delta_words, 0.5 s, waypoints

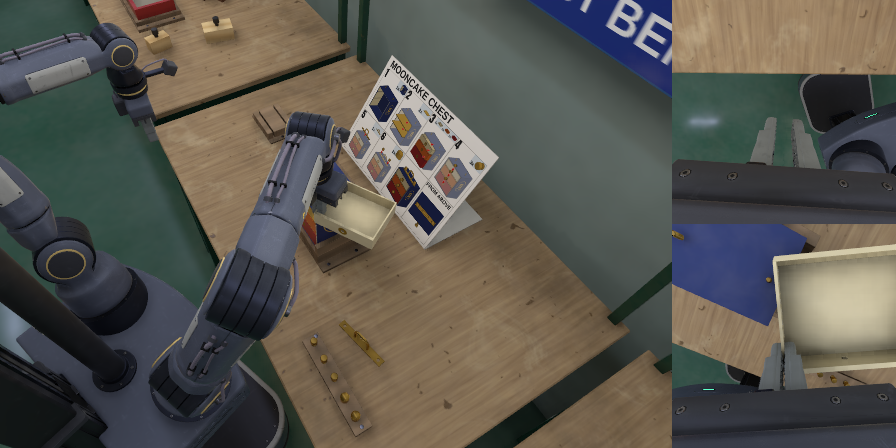R -31 772 576, 4 100 6, 87 0 -50, 2. L -420 763 786, 0 100 0, 43 1 -90, 16. Base. Camera 1023, 0 82 57, 100 0 0

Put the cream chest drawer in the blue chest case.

R left 139 down 13 away 64 cw 22 close 2 L right 0
